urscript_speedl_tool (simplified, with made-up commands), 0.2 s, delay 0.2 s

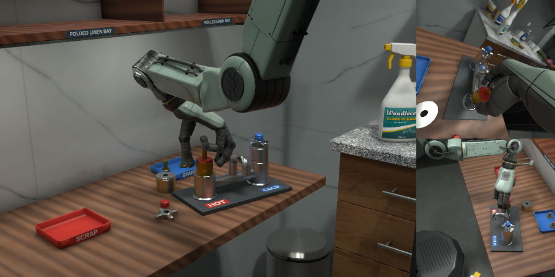R -13 406 1177, 0 100 -1, 98 0 21, 52, tips 19 21 149, 31 92 150, 8 92 150, -13 48 79. Camera 517, 0 29 96, 100 1 0

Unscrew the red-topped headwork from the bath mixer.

speedl(in_tool([0.000, 0.000, 0.000, 0.00, 0.00, 0.00]), a=5)
rq_move(172)
set_thumb([0.000, 0.011, 0.000])
set_index([0.000, -0.015, 0.000])
set_middle([0.000, -0.015, 0.000])
set_ring([0.000, 0.000, 0.000])
